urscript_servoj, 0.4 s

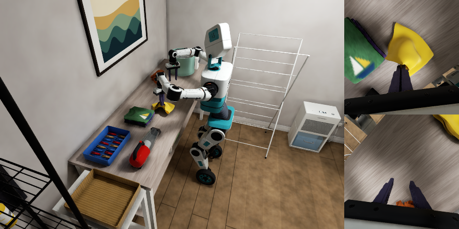R joints 98 35 -85 94 98 -99 -69, 475 -155 133, -1 0 -100, 77 64 -1, 52. L joints 121 52 -114 110 -72 84 24, 422 242 115, -1 -1 -100, -50 -87 1, 3. Torso joints 335. Base. Camera -154 1512 1111, 28 -73 -62, -93 -36 0
servoj([1.7189, 0.6069, -1.4842, 1.6426, 1.7099, -1.7365, -1.2078]) # right
rq_move(151) # right
servoj([2.1053, 0.9017, -1.9956, 1.9242, -1.2522, 1.4708, 0.4144]) # left
rq_move(250) # left
set_torso([0.335])
set_base([0.000, 0.000, 0.0000])

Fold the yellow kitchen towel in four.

servoj([2.1375, 0.9326, -1.9932, 1.9288, -1.2356, 1.5016, 0.5106]) # left
rq_move(254) # left
set_base([0.000, 0.000, 0.0001])
